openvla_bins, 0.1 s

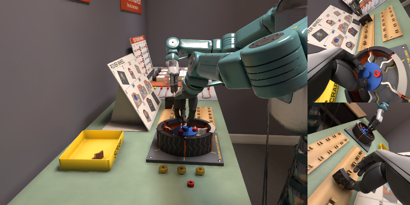R 98 -61 1277, 2 96 27, -14 27 -95, 24, tips 15 27 125, 24 66 125, 7 66 125. L 102 61 871, 2 96 28, 44 25 -86, 24, tips 15 -27 124, 24 -66 126, 7 -66 126. Base. Camera 387, -2 -96 -27

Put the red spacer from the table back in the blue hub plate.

128 128 128 128 128 128 63 128 128 128 128 128 128 128 128 128 127 130 111 128 128 128 64 128 128 128 128 128 128 128 128 128 128 128 128
